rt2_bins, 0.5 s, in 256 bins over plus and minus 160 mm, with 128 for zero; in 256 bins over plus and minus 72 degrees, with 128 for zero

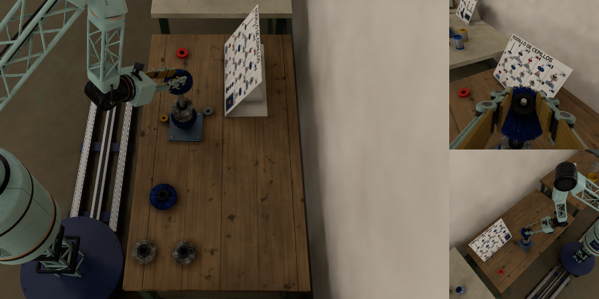R 501 -556 372, 60 -58 -55, -69 -72 0, 45. Base. Camera -522 -760 1712, 47 1 -88, 1 -100 -1

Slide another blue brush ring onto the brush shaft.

0 128 128 87 128 128 128 205 128 128 128
